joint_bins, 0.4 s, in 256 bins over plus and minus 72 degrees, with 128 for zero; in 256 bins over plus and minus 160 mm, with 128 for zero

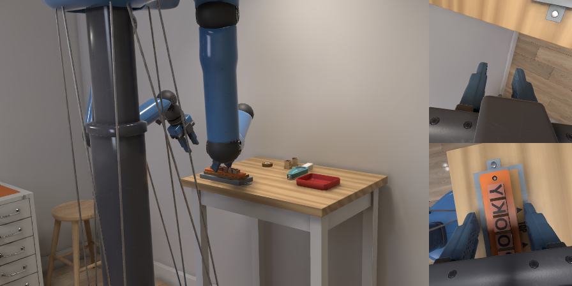R joints -29 -3 109 25 -90 123, 369 55 52, 0 48 -88, 100 -1 0, 62. L joints 2 -25 136 0 -78 -93, 388 227 105, 53 2 -85, -85 2 -53, 37. Torso joints 698. Base. Camera -938 -1135 475, 72 67 -19, 68 -74 -4

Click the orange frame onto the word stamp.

128 133 141 121 116 133 168 128 128 128 128 128 128 100 128 128 128 128
